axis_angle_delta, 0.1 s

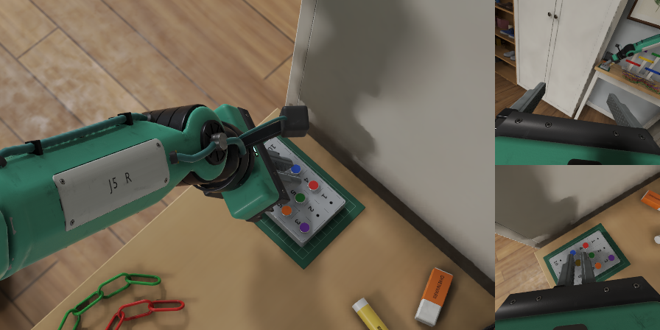R 459 -682 41, 54 -22 -81, -38 -93 0, 12. L 455 74 154, 37 -92 -15, -91 -39 13, 110. Camera 154 -887 886, 31 26 -91, 70 -71 3

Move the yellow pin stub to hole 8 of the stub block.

right position: 0.1 0.0 -0.2; rotation: 0.52 0.85 0.02 0.1; gripper: 0.9
left position: 0.0 0.0 0.0; rotation: -0.70 -0.71 0.01 0.1
